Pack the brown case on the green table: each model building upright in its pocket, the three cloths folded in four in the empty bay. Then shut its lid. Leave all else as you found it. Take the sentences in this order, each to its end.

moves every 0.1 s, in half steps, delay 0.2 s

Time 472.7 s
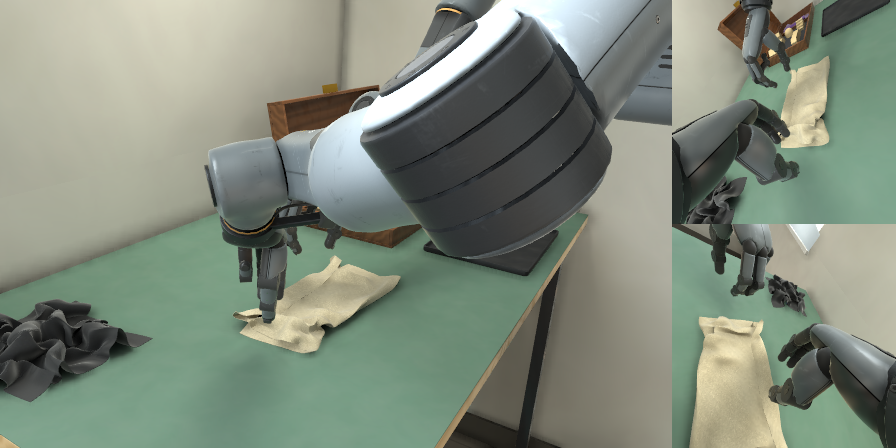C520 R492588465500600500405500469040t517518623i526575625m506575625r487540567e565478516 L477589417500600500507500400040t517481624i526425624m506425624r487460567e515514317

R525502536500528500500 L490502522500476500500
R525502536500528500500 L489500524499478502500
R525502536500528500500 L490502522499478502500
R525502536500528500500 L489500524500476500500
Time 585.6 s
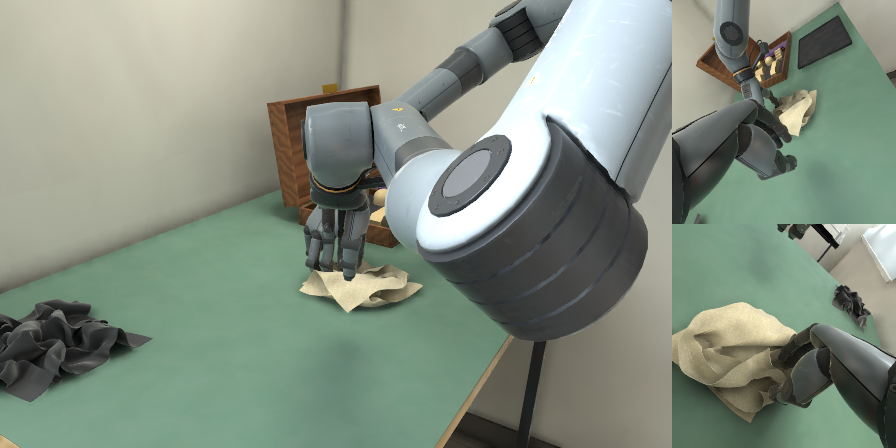C520 R501606480508599511444514418040t516519624i526575625m506575624r487540567e579505519 L504580429500600500493500400021t517472624i525435625m506434625r487460566e523526320

hold
R500494500m500501501
R500486500
R499478502i500501500
R501470503i500498500m500499500
R501466507500504500500
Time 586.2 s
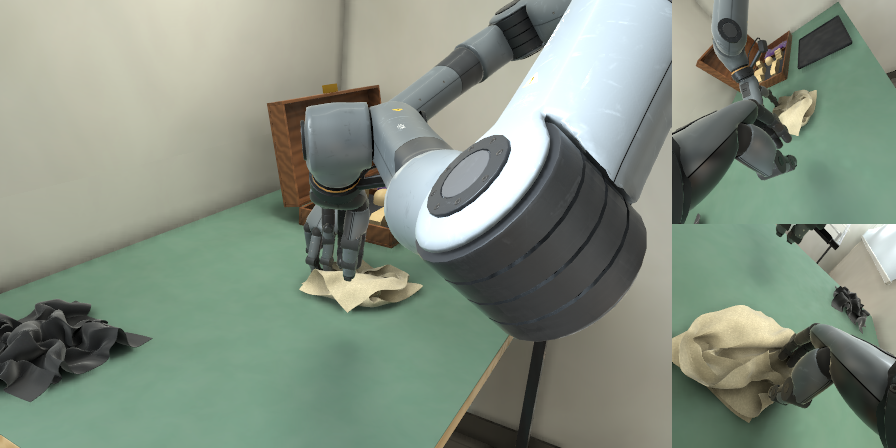C520 R501604480508599511444514418042t516519624i526578625m506576625r487540567e579504520 L504581429500600500493500400021t517472624i525435625m506434625r487460566e523526320

R503468512499508502500i500498500
R503476517496514503500
R502480519496516503500
R501482521496516503500
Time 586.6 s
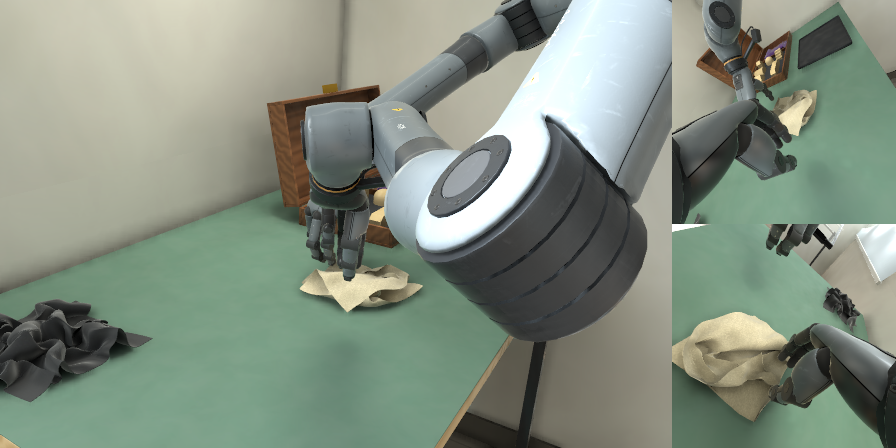C520 R501597482508599511441513421040t517519624i526576625m506575625r487540567e582500523 L504581429500600500493500400021t517472624i525435625m506434625r487460566e523526320

R501482521498516504500
R503482521497516505500
R504482520496516505500
R504482520496516503500
